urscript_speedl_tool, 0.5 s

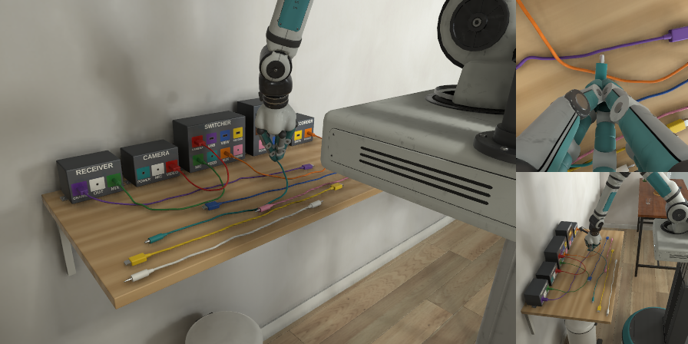R 51 338 962, 4 95 31, 80 15 -58, 1, tips 0 -7 150, 7 -2 151, 9 6 152, 0 7 150, -6 -1 150. Base. Camera 1336, 0 38 93, 100 -1 0

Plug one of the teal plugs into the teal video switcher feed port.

speedl(in_tool([-0.051, -0.108, 0.018, 0.43, -0.20, -0.59]), a=5)
rq_move(127)
set_thumb([0.000, 0.000, 0.000])
set_index([0.000, 0.000, 0.000])
set_middle([0.000, 0.000, 0.000])
set_ring([0.000, 0.000, 0.000])
set_little([0.000, 0.000, 0.000])
set_base([0.000, 0.000, 0.000])
